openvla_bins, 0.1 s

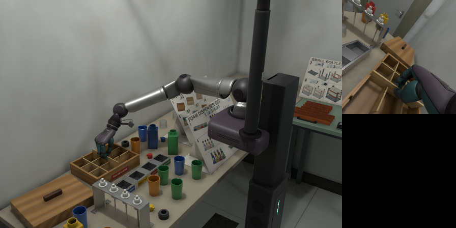R -319 206 1766, -5 93 35, -62 25 -74, 0, tips 15 39 124, 24 53 126, 7 53 125, -10 43 57, -21 40 53. Base. Camera 1026, 0 -90 -43

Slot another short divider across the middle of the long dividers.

128 130 129 128 128 128 0 128 128 128 128 128 128 128 128 128 128 128 128 128 128 128 128 128 128
